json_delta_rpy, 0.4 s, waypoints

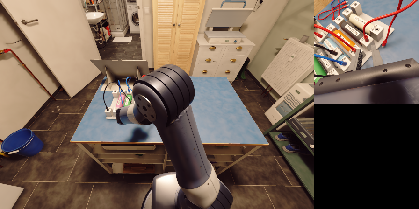R 479 200 127, 62 -46 -63, -59 -81 1, 25. Base. Camera 20 156 692, 68 1 -74, 2 -100 0

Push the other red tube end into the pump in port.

{"arm": {"position": {"x": -40.1, "y": 18.7, "z": 23.8}, "rotation": {"roll": 4.1, "pitch": -2.3, "yaw": 1.7}}, "base": {"forward": 0.0, "left": 0.2, "turn_left": 0.0}}
